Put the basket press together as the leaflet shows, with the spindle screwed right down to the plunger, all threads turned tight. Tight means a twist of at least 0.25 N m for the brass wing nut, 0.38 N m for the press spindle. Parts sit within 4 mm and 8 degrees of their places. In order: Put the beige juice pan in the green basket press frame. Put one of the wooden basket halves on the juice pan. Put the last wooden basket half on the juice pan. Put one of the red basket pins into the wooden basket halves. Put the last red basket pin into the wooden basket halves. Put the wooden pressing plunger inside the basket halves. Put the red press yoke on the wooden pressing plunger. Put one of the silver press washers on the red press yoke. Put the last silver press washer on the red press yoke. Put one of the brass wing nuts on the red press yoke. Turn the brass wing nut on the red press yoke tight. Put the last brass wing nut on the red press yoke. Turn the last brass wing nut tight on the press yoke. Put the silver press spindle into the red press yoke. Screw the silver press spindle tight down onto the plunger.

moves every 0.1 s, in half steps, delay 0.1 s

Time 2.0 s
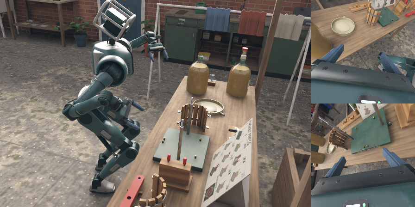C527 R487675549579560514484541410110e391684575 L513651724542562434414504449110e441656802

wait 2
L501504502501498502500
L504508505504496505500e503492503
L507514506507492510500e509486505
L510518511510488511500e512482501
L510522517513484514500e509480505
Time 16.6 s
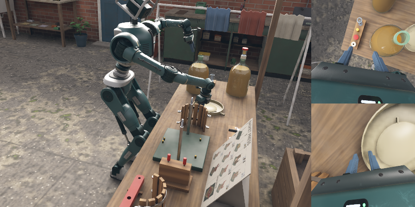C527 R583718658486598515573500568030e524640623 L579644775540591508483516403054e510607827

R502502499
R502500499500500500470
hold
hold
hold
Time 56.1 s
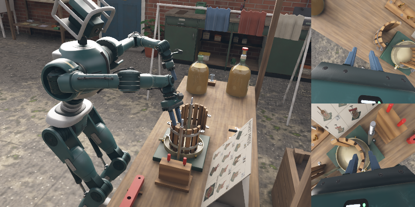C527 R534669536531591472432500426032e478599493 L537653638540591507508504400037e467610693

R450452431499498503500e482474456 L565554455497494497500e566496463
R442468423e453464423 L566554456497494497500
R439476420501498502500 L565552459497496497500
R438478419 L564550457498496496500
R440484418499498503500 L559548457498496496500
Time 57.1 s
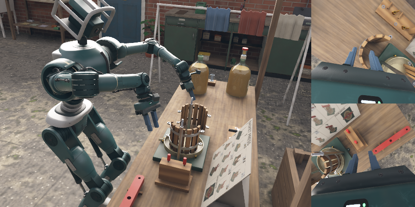C527 R503654494531591472435498424032e446586452 L564675620541591506515500401037e495613674

R441486419499498503500e400516447
R441486419
R441488419499498503500
R442488421
R441486419499500503500
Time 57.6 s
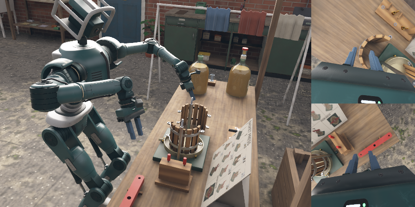C527 R487650472530591472437497422032e418591438 L564675620542591506515500401037e495613674

R440486418499498503500
R441486419
R442486423498498501500
R446486426
R457490441497500503500
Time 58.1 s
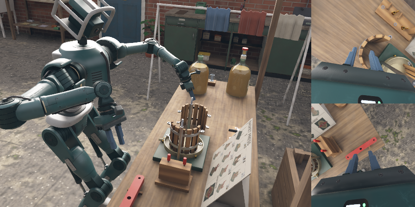C527 R471646450529591472438496421032e389607436 L564675620542591506515500401037e495613674

R473494460
R489496481498500501500
hold
R500500500
hold
hold
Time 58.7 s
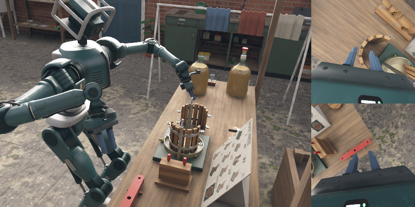C527 R466645443529591471438494421032e380614438 L564675620542591506515500401037e495613674

L499524503500498500500
L496548506502496499500
L496556506
L499550503
L500538500
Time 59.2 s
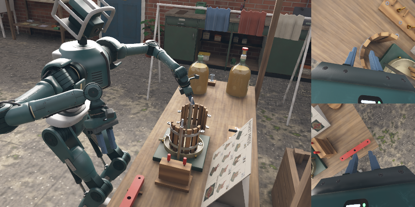C527 R466645443528591471438494421032e380614438 L564684621542591508517501401037e495616673

L500524500e503502497
L500510500e500498500
Le500500500
hold
L500500500500500500463
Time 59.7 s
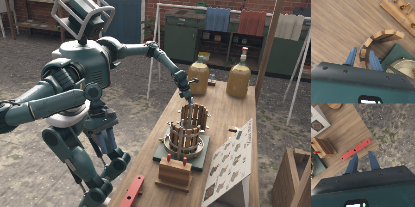C527 R466645443528591471438494421032e380613438 L564689621542590508517500401037e496618672

hold
hold
hold
hold
hold
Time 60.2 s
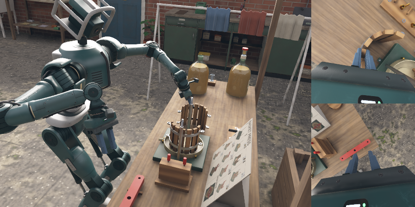C527 R466645443528591471438494421032e380613438 L564689621542590507517500401012e496618672

L500498500
L500482500
L500466500
L502464499
L500474500
hold
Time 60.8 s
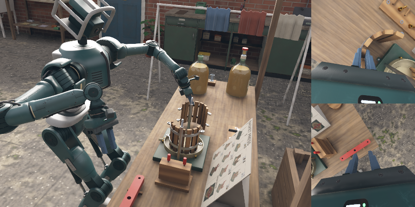C527 R466645443528591471438494421032e380613438 L564684621541591508517501401012e495616673

hold
hold
L499466498
L500434496
L498410490e498470505
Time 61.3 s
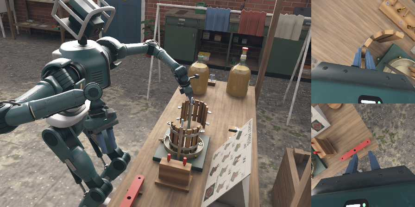C527 R466645443528591471438494421032e380613438 L563680621541591508517501401012e495615673

L495402485e498464501
L494396478
L491398471
L488398464
L487402458
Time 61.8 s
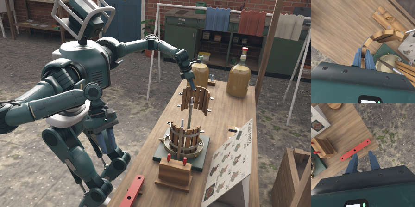C527 R466645443528591471438494421032e380614438 L562657617541591508517501401012e496607672

L484408450
L481412445499498498500
L479416439e522458457
L478420433e521454451
L476426429
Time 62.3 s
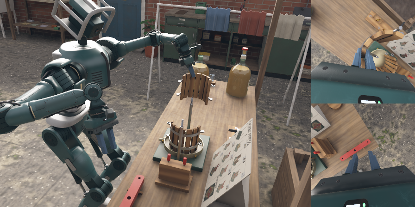C527 R466645443528591471438494421032e380614438 L557632604541591508517500401012e502597663

L474432426
L472444420498500496500
L470464417e512458435
L474512430e507472453
L482560451e510502473
